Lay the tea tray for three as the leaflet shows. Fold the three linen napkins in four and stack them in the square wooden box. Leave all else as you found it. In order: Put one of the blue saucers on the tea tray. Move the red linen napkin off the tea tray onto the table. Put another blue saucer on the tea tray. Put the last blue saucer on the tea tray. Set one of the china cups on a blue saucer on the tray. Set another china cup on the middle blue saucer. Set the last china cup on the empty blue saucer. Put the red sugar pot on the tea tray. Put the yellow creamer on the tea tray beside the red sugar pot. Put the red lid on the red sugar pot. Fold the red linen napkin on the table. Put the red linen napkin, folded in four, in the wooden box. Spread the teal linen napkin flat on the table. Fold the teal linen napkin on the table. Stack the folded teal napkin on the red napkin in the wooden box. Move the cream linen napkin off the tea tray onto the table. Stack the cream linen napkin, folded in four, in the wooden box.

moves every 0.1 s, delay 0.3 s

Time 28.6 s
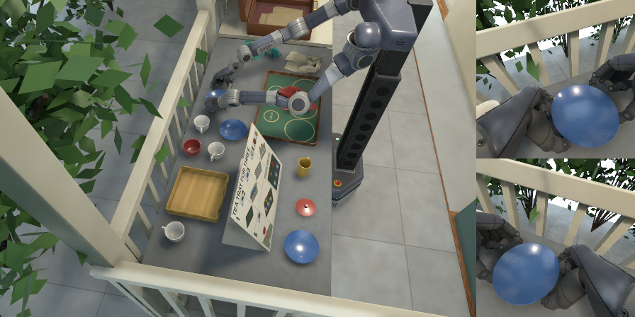C555 R469811583492591459402500518050t515503624i515591625m506544574r490540566l479539560e571748628 L464811554507591542599500483052t515499624i515409625m506456574r490460566l479461560e560754504

R502492500 L502491501t500498500
R502490500 L502490501
R502490501 L501490500
R502492500 L501492501
R501495500i500500501 L501495501t501499500
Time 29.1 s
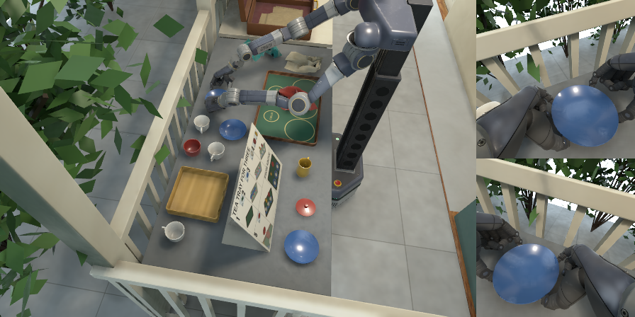C555 R469808583492591459402500518049t515503624i515591625m506544574r490540566l479539560e571748630 L464808554507591542599500483049t514497624i515410625m506456574r490460566l479461560e561754503

L502497501
R502498500 Lt502499500
Ri500499500
Li501500500
Rt500505500
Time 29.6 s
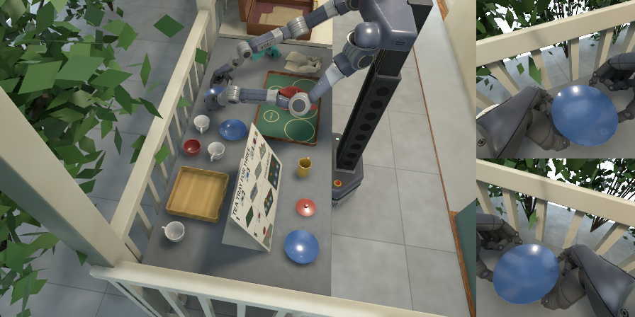C555 R469806583492591459402500518050t515503624i515591626m506544574r490540566l479539560e571748631 L464806554507591542599500483049t514497624i515410625m506456574r490460566l479461560e560754502

Rt501509501i501494501m500500497r500500498l500500498
Rr500500497l501500497
Ri501495500m500500497 L501498501e500502508
Rt500501500i500499500m500500497r500500497l501500497 Le502506515
Rt500499500i500501500m500500497l500501498 Le503508518
Rr500501498 Li500500501e502507518
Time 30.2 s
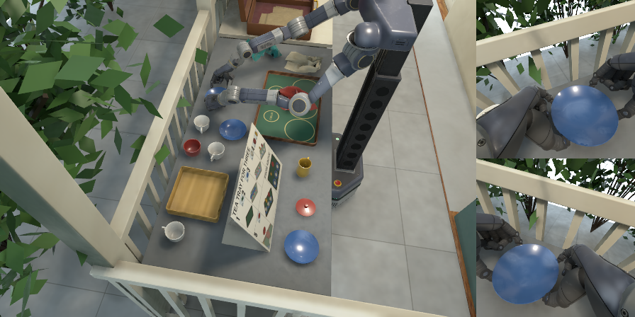C555 R469806583492591459402500518042t515510625i515588626m506544572r490540564l479539557e571748631 L464806554507591542599500483049t515497624i515409625m506456574r490460566l479461560e561754503

Rm500500501r500501500l500500501 Lt502499500e501505518
Rt501499500i500501500r500501501 Le501504518
Rm500500502l500500502 Lt501498500i499500500e500503517
Rt501498500m500500502r499500502 Lt500494500i500505500m500500499r500500499l500500499e500503517
Rl500500501 Lt500489500i500510500m500500497r500500497l500500497e500501518
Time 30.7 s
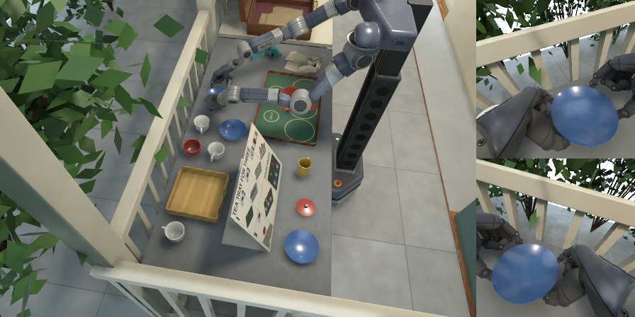C555 R469806583492591459402500518043t514509625i515589626m506544569r491541562l479540556e571748631 L464806554507591542599500483049t515497624i515408626m506456574r490460566l479461560e563759512

Rt501501500i501497500 Lt501488500i501511500e499500518
Rt501506500i501494500m500500498r500500499l500500499 Lt501494500i501505500m500500497r500500497l501500497e498499518
Rt501508499i501493500m500500497r500500497l501500498 Lt501501501m500500497r500500497l501499497e498498518
Rt501505500i501496500m500500497 Lt500505501i500497500m500500497r500500497e498497517
Ri501497500m500500497r500500497l501501498 Lt501505500i500496500m500500497l500499498e497496517
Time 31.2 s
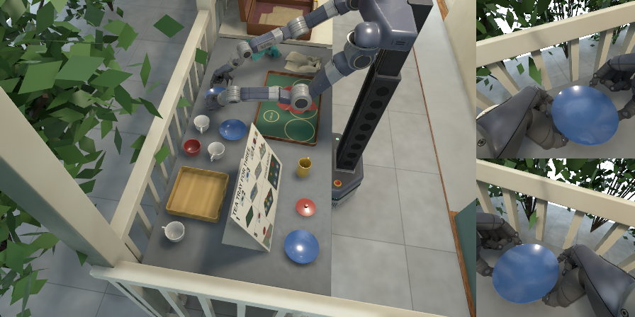C555 R469806583492591459402500518043t514508625i515589626m506544571r490541563l478540557e571748631 L464806554507591542599500483035t515487624i515418626m506456571r490460563l479461557e564760521

Rr500501498 Lt501504500i500496500r500499499e496495517
Rt501501500m501500500r500501500 Lt501503500i500497500m500500501r500499500l500500501e496494517
Ri500499500m500500502r500500501l500499501 Lt501503500m500500502r500499502e496494517
Rt501500500m500500503r500500502l500499502 Li500498500m500500503l500501502e496494514
R501497500i499500500r500500502 L501497501r500500502l500501502
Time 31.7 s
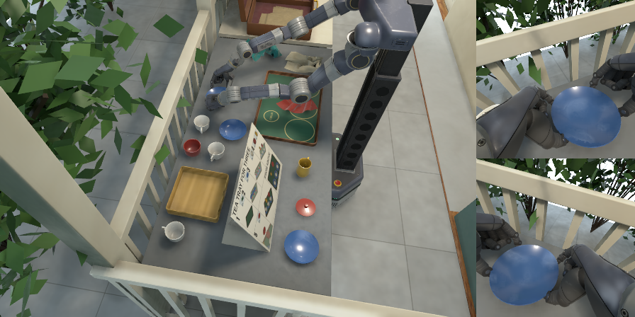C555 R469806583492591459402500518038t514512625i515586626m506544567r490541560l479541554e571748631 L464806554507591542599500483043t514493625i515413626m506456567r490459560l479460554e564759531

R502495500m500500502r500500502l500500502 L502495501m500500502r500500502
R503492498m500500502e498496503 L503493501t501501500l500500502
R505491497r500499502 L505491500
R508489495i501500500 L509490498t501496500i500505500
R513491492m500500501l501499501 L513491496t501489500i500508500l501500499
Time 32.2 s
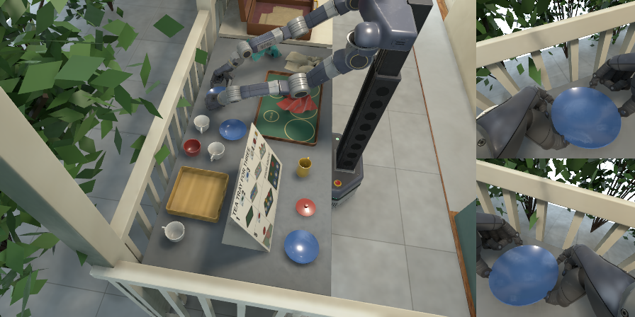C555 R470805582492591459402500518038t514512625i514586626m506544571r490541563l478540557e571748632 L465805554507591542599500483046t514495625i515411626m506456571r490459564l479461557e564758535

R518491489 L519491493t502493500i501503500m500500499r500500499
R523493487t502500500 L523492491t502501500i501499500
R527494485 L527494488t502505500
R529495484 L529496487i501498500
R530496483 L529496486m500500501
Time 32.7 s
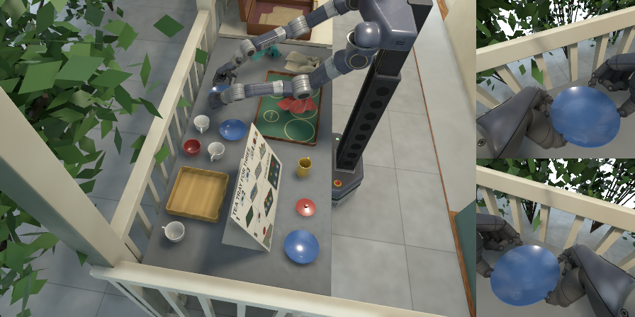C555 R477800578492591459402499518039t513511625i515587626m506544572r490540564l479539558e575752635 L472800550507591541599500484041t513491624i514413626m506456571r490459563l479461557e570763535

R530497484 L530496486t502492500i501505500r500500501l500500501
R531497484e511510502 L530496486t501492500
R531497483 L531497485m500500501
R532498483 L531498485
R533499482 L532499484500502500500i500503500
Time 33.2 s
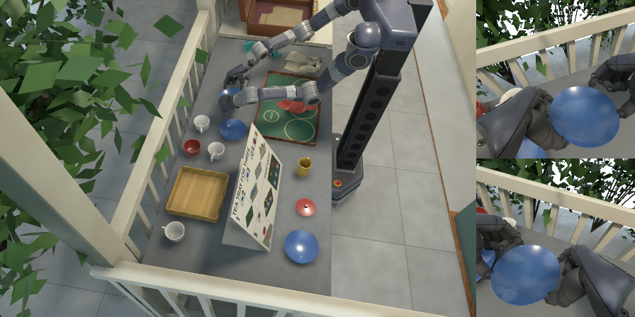C555 R492798569492591459402499518040t514511624i515587626m506544573r490540564l479539558e583759637 L487798542506591541599500484041t514491624i515413625m506456571r490459564l479461558e583770532

R534499482499501499500 L533499484m500500501
R534500481 L533499484r500501501l500500501
R535501481e512508495 L533500484
R535500481500500500500e511507495 L534500483501501499500
R535500482500501500500e511507494 L534500483
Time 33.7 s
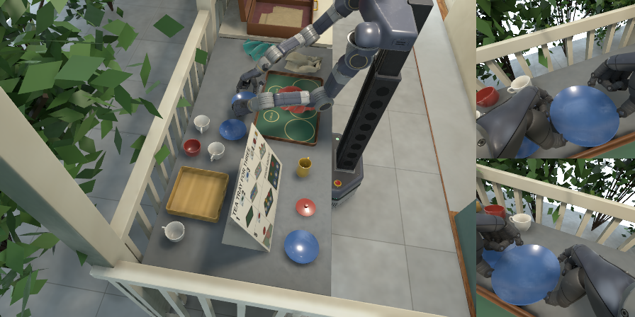C555 R507797561492590458402500519040t514511624i515587625m506544573r490540564l479539558e591766635 L503798533507591541598501482040t513490624i514414625m506456573r490459564l479461558e596775528

R535501482 L534500483500502500500
R535501481 L533500483
R535500481 L533500483
R535500482500501500500 L534501484500501500500
R535501482 L534501484
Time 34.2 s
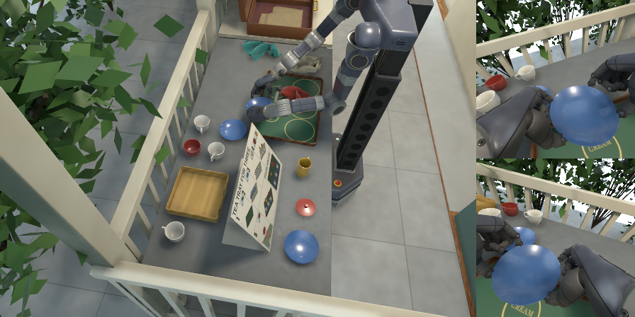C555 R527798549491590458402500520040t514511624i515588625m506544573r490540564l479539558e598770632 L522798522508591541598501481039t513489624i514414625m506456573r491460565l479461559e609777524

R535501482 L533500484500501499500
R535500482500501500500e501501491 L533500484500502499500
R533501483 L532501485
R532502485 L531502486
R530503487 L529503488e521496498
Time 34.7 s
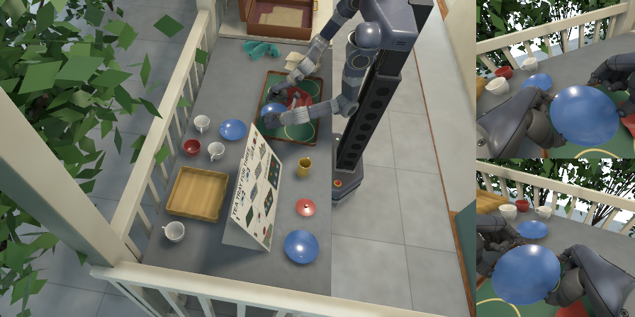C555 R546798539490590459402500522040t514511624i515588625m506544573r490540564l479539558e602772627 L540798512509591541598500479039t513489624i514414625m506456573r491460565l479461559e621777522

R528504489 L528504491
R526506491 L526505493
R525507493 L524506494
R523507495 L522506496
R521506495 L521506497
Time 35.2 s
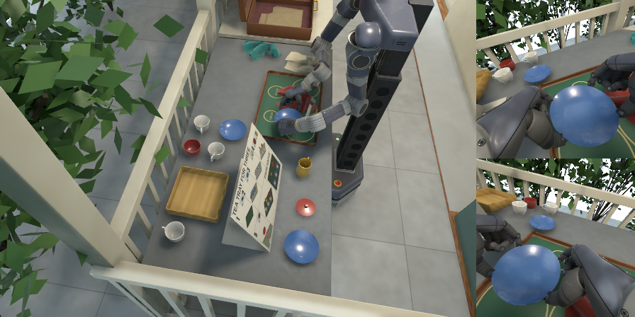C555 R561800532490590459403500522040t514510624i514588625m506544573r490540564l479539558e605773623 L555800505509591541598500479039t513489624i514414625m506456573r491460565l479461559e633775522

R519505496 L518505497
R515504497 L515504498
R510503497 L510503499
R507502498 L507502500
R504501499500500500500
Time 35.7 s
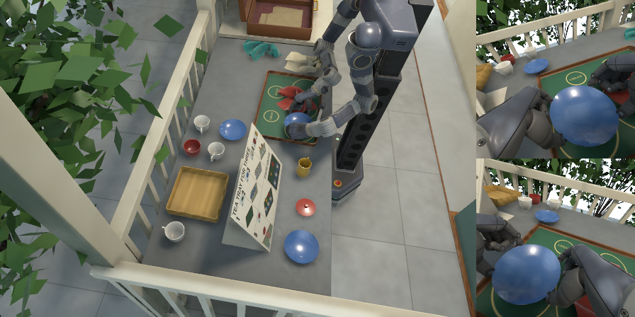C555 R570803530490590459403500522040t514510624i514588625m506544573r490540564l479539558e608774622 L564803503509591541598500478039t513489624i514414625m506456573r491460565l479461559e641772523

hold
hold
R500501500 L500501501
R500502500 L500502501
R501504500e496499500 L501504501
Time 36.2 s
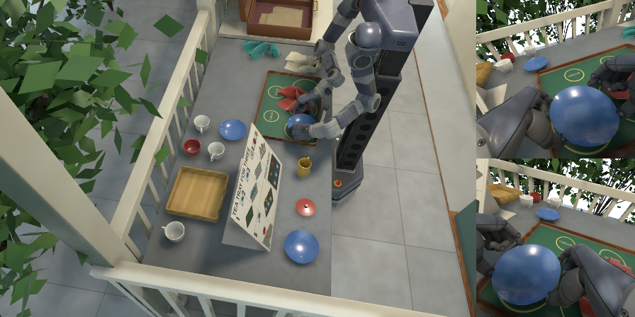C555 R572804529490591459403500523040t514510624i514588625m506544573r490540564l479539558e608774621 L566804502509591541598500478039t513489624i514414625m506456573r491460565l479461559e642771523

R501507500e497499500 L501507501
R500508500 L500508501
R501508500 L501508501
R501508500 L501508501
R501507500 L501507501
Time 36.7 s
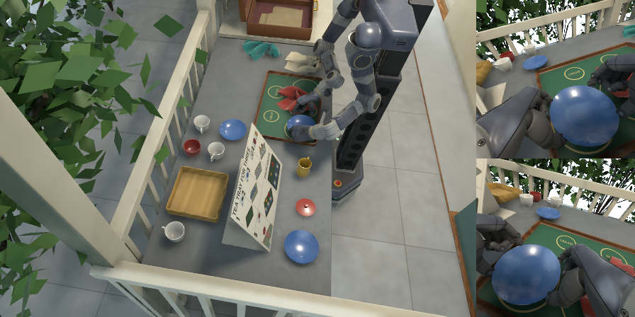C555 R572807529490591459403500523040t514510624i514588625m506544573r490540564l479539558e607774622 L566807502510591541598500478039t513489624i514414625m506456573r491460565l479461559e642771523

R501505500 L501505502
R500504501 L501504502
hold
R501501500
hold
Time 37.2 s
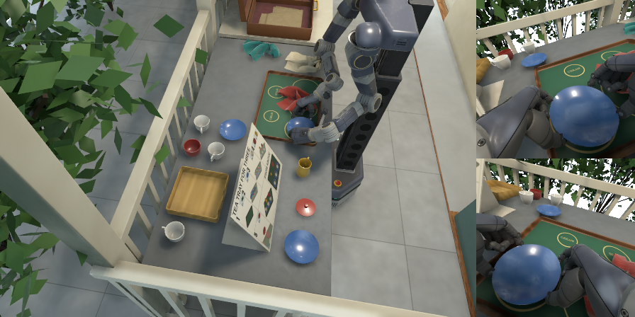C555 R572810529490590459403500523040t514510624i514588625m506544573r490540564l479539558e609774622 L566810502509591541598500478039t513489624i514414625m506456573r491460565l479461559e643771523

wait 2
Rt500501500i500499500 L500502501t502501500i501500500
R501500501t500499500i500501500 Lt502505500i501497500m500500501r500500501
Rt500497500i500502500 Lt502508500i501495500l500500501
Rt500496500i500504500 Lt501508500i500495500m500500501
Rt500495500i500504500 Lt501509500
L502501500t501507500
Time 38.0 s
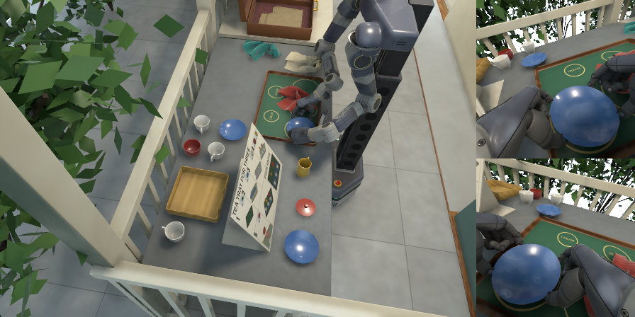C555 R572810529490590459403500523041t514510624i514589625m506544573r490540564l479539558e609774622 L566810502510591541598499478042t514491624i515411625m506456574r491460566l479461559e643771523

Rt500496500i501500500 Lt500506500
Rt500492500i501500500 Lt500506500i500498500
R501500501t500491500i500501500m500500501r500500501l500500501 L501500499
R501500502t501490499i500503500 L501500498t500506499i500496500
R501500503t501492499i500503500m500500501 L500500498t500502500i500496500
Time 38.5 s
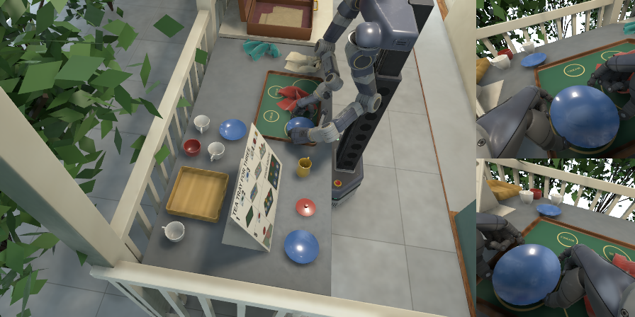C555 R572810529490591459403500522047t514506625i515592625m506544573r490540564l479539558e609774622 L566810502510591541598500478053t516500624i515408625m506456574r491460566l479461560e643771523

R501499503t500496500i500504500m500500501r500500501 L500500498i500494500
R501498503t500500501 L500499498t500499501
R501498503 L500498498i499497500
R501496504t500502500 L500496499i500501500
R501494504 L500493499i500502500
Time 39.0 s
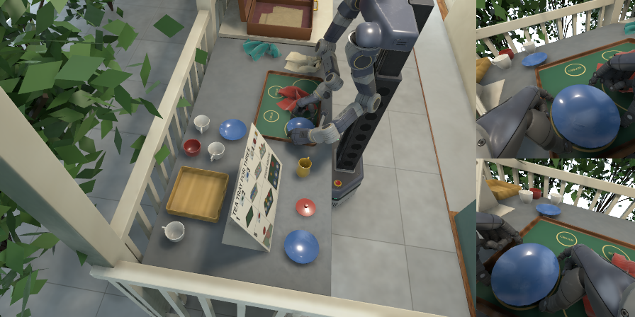C555 R573810530490591459403500522062t515494624i515597625m506544574r490540566l479539559e610775623 L566810501509591541598500478061t515505624i515401625m506456574r491460566l479461560e642772523

R501492503 L500491498
R502489503 L500489497
R502485505 L500485496
R502481507 L499481495
R502479508 L499479494
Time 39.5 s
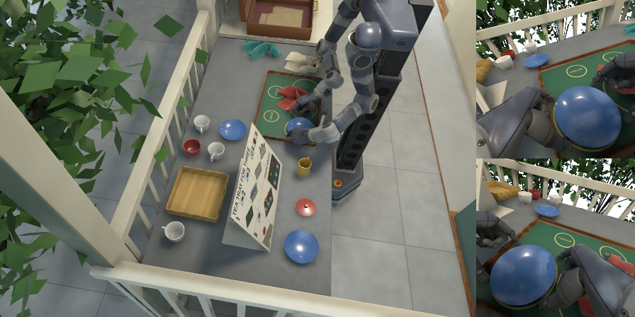C555 R573806532490591459403500522060t515496624i515598625m506544574r490540566l479539559e612775624 L566806499509591541598500478060t515504625i515402625m506456574r491460566l479461560e639773523

R502480507 L499479494
R502485506 L500484496
R501490504 L500490498
R501495502 L501495499
L501498500
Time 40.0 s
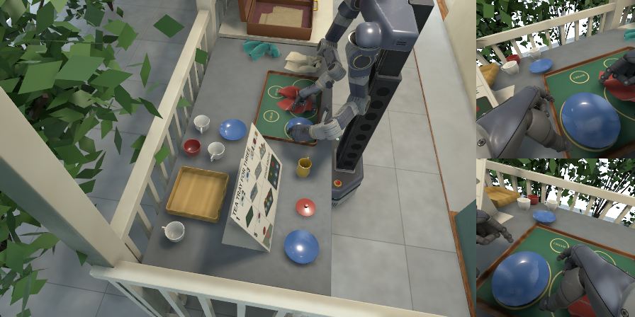C555 R574797535490590459403500522060t515496624i515598625m506544574r490540566l479539559e612775625 L565797496509591541598500479060t515504625i515402625m506456574r491460566l479461560e629776523

hold
hold
hold
R503498503502499500500
R505498506504496500500
R508497510506493500500e503501505
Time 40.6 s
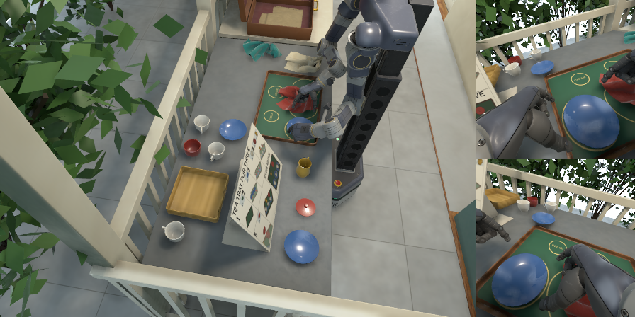C555 R574795536490591459403500522060t515496624i515598625m506544574r490540566l479539559e612775625 L565795496509591541598500478060t515504625i515402625m506456574r491460566l479461560e627776523

R511496514508491499500
R512496516510490499500
R512496517510489500500t500502500i500499500
R513496517511489500500t500501500
R513498517511489500500t500504500i500496500
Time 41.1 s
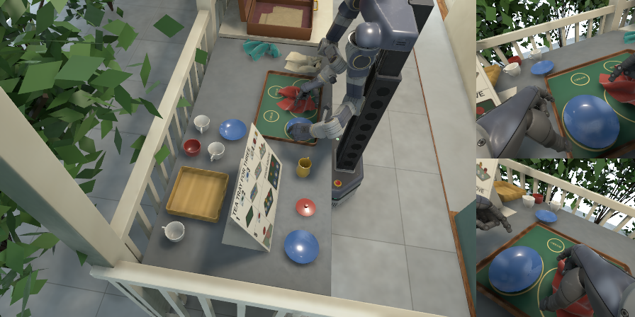C555 R578793542496595470400499509060t515496624i515598625m506544574r490540566l479539559e615776627 L565795496509591541598500478060t515504625i515402625m506456574r491460566l479461560e627776523

R513503515511488500500t500505500i500495500
R512507513510488501500t500509500i500492500
R511511510509489502500t500512500i500489500
R510512508508490503500t500512500i500489500
R508512506507492503500t500511500i500489500
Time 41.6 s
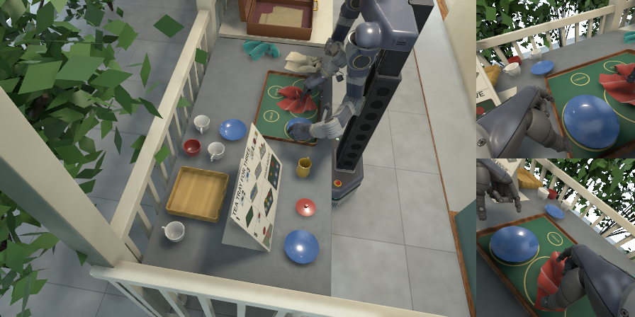C555 R585794551501599489401499486050t515502624i515591625m506544574r490540566l479539559e630778629 L564795496510591541598500478060t515504625i515402625m506456574r491460566l479461560e627776523

R504508504504495502500t501500500i500499500
R502504503502497501500t500510499i501490499m500500499r500501499l500500499
R501501501t500501500i500496500m500500501r500501500l500500501
Rt500503500i500495500m500500501
Rt500505499i500494499m500499500l501500500
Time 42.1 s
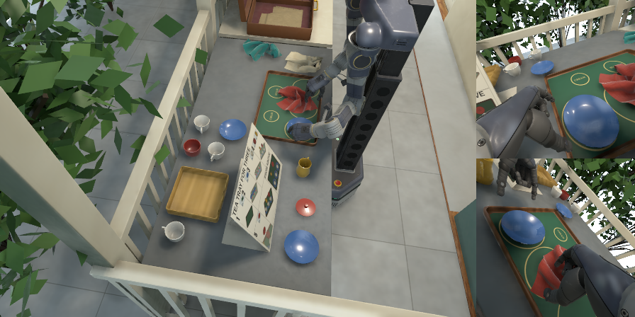C555 R588799554498600500404498474032t515515624i515579625m506544574r490540566l479539559e649775627 L565795496509591541598500478060t515504625i515402625m506456574r491460566l479461560e627776523

Rt501520496i502481495m500500497r500500497l501500498
Rt500503500i500497500m500500499r500499500l500500499
R500500501t499495501i499507501m500500501l500500501
Rt499490502m500500502l500500501
hold
